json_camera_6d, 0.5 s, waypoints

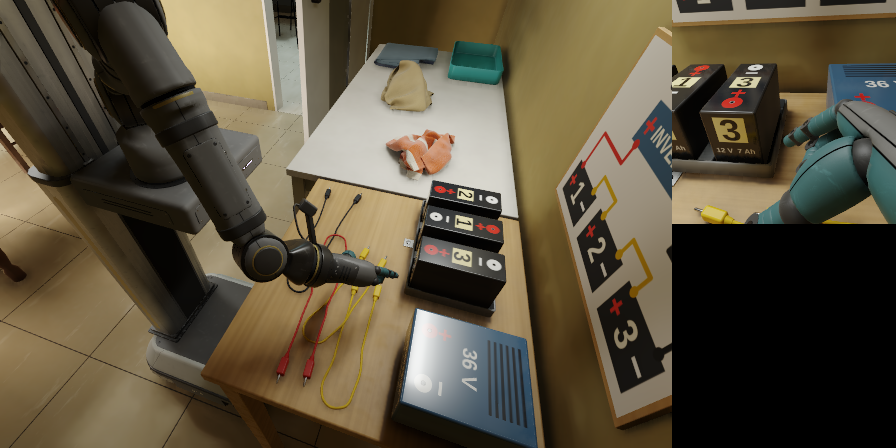R 63 73 565, 37 2 93, 86 38 -35, 55, tips 13 -8 104, 13 83 106, 5 37 63. Base. Camera 545, 2 -71 -71
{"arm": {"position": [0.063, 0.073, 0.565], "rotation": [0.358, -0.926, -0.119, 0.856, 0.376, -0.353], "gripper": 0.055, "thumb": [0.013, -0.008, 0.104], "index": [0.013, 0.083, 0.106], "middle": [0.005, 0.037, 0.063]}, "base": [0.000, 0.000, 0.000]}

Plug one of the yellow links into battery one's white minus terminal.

{"arm": {"position": [0.068, 0.097, 0.617], "rotation": [0.356, -0.928, -0.109, 0.859, 0.371, -0.352], "gripper": 0.023, "thumb": [0.013, 0.016, 0.104], "index": [0.013, 0.061, 0.105], "middle": [0.005, 0.037, 0.062]}, "base": [0.000, 0.000, 0.000]}
